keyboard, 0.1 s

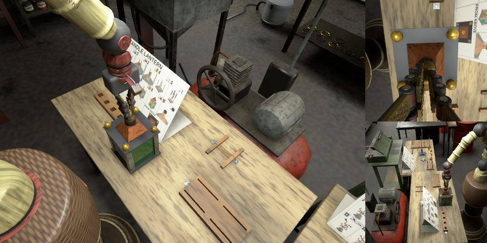R -147 587 487, 0 100 0, 75 0 67, 6. Camera 863, 5 79 61, 100 -6 0

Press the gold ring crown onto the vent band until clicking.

> r3 x5
